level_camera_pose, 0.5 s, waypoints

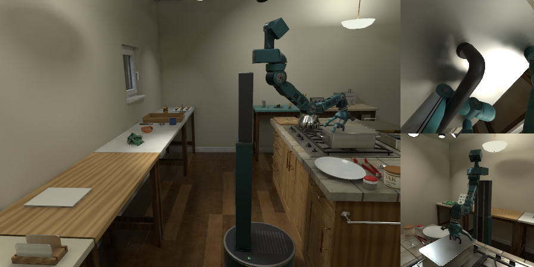R 978 487 1922, -32 95 3, -94 -32 11, 130, tips 0 28 108, 83 48 147, -84 48 146. Base. Camera 685, -1 24 97, 100 3 0
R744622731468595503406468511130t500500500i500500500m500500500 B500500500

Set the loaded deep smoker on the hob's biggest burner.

R747621730463593504407463509125t500503494i495497503m505497503
